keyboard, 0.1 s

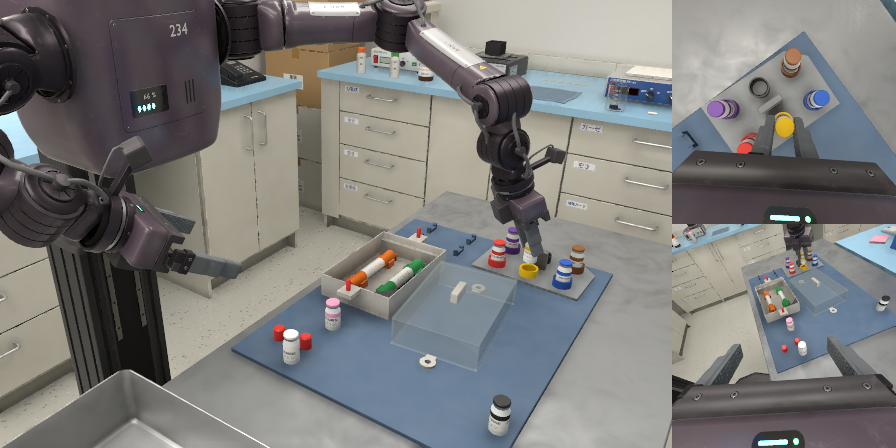R -162 348 671, 63 51 58, 62 11 -78, 110. L 354 496 964, 38 92 9, 22 0 -97, 23. Base. Camera 1420, 0 43 90, 100 0 0

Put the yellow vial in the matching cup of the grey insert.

L> f5 x4
